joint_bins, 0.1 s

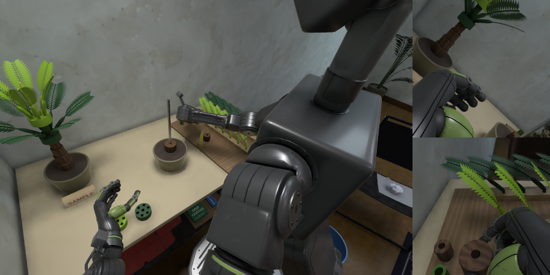R joints 38 10 -36 63 -23 -97 150, 596 -291 87, 59 -25 -77, -40 -92 -1, 24, tips 15 19 124, 15 72 125, 6 44 63, -10 41 57, -22 41 52. L joints -26 58 -6 106 -1 27 133, 395 254 207, 24 -97 -8, -97 -24 -2, 58, tips 15 -11 124, 21 -83 126, 4 -83 125, -13 -84 122, -28 -85 109. Torso joints 448. Base. Camera 28 416 745, 40 -64 -66, -80 -60 9

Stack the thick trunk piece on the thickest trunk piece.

122 136 124 152 131 129 115 24 128 128 128 128 128 128 128 128 128 128 128 128 128 128 128 128 128 128 128 128 128 128 154 128 128 128 128 128 128 128 128 128 128 128 128 128 128 128 128 128 128 128
